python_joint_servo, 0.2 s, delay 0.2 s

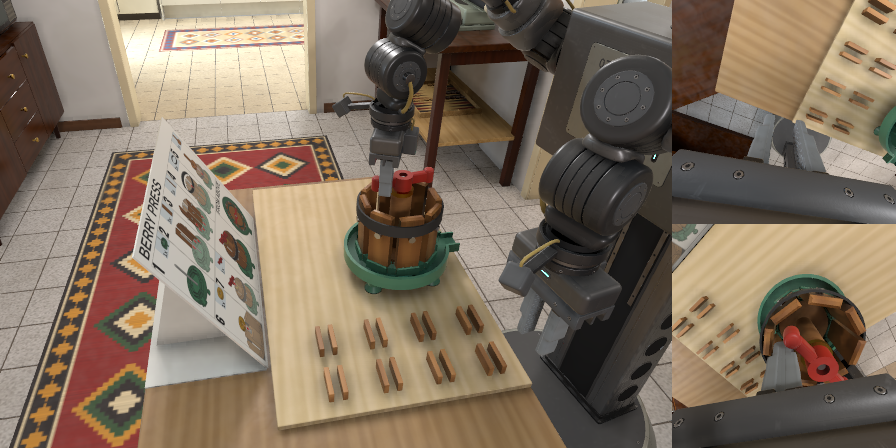R joints 126 9 -124 102 -57 30 35, 511 -101 214, 0 0 -100, -56 -83 0, 0. L joints 129 33 -125 116 -65 24 -12, 481 257 216, 0 0 -100, 0 -100 0, 24. Torso joints 651. Base. Camera 850 540 672, -29 -75 -60, -93 36 1
right.servo_j([2.204, 0.165, -2.156, 1.782, -0.988, 0.517, 0.608])
right.gripper.move(0.000)
left.servo_j([2.251, 0.570, -2.180, 2.017, -1.141, 0.416, -0.204])
left.gripper.move(0.024)
torso.move(0.651)
base.move(0.000, 0.000, 0.000)

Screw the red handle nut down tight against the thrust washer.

right.servo_j([2.216, 0.203, -2.176, 1.814, -0.983, 0.499, 0.519])
